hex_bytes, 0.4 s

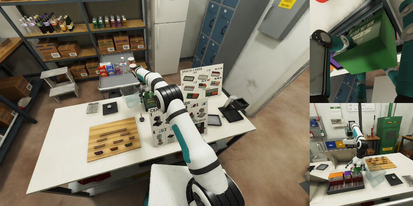R -34 713 704, 29 95 8, -26 0 97, 56, tips 0 -36 146, 89 -29 145, 21 29 146, -21 29 146, -89 -29 145. Base. Camera 854, 0 76 65, 100 0 0

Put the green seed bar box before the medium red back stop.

8497FC92B800800800BC68008008008008008008177F28067E97F67F8800800800800800800
